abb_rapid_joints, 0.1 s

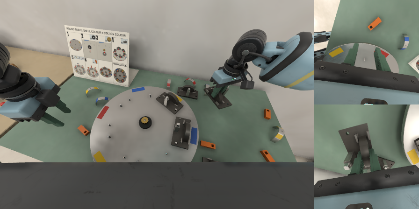R joints 112 52 -82 105 -92 96 35, 501 -271 956, 0 -1 -100, -30 95 -1, 16. L joints 133 74 -94 134 102 -96 -27, 354 313 1008, 1 1 -100, 100 4 1, 40. Torso joints 415. Base. Head 0 54. Camera 183 0 1312, 59 0 -81, 0 -100 0
T_ROB_R: MoveAbsJ [111.5,51.5,-81.6,104.7,-91.9,95.9,35.3], vmax, fine, tool0;
T_ROB_R: g_MoveTo 15.8;
T_ROB_L: MoveAbsJ [132.8,74.0,-94.1,134.2,101.5,-95.6,-27.1], vmax, fine, tool0;
T_ROB_L: g_MoveTo 40.3;
Set_torso [415.2];
Set_base [0.0,0.0,0.0];
Set_head [-0.1,54.1];

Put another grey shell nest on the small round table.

T_ROB_R: MoveAbsJ [113.6,45.6,-81.4,107.0,-89.9,97.6,37.7], vmax, fine, tool0;
T_ROB_R: g_MoveTo 0.0;
T_ROB_L: MoveAbsJ [132.6,74.1,-94.2,134.3,101.3,-95.5,-27.2], vmax, fine, tool0;
Set_torso [416.2];
Set_base [0.1,-0.1,0.0];
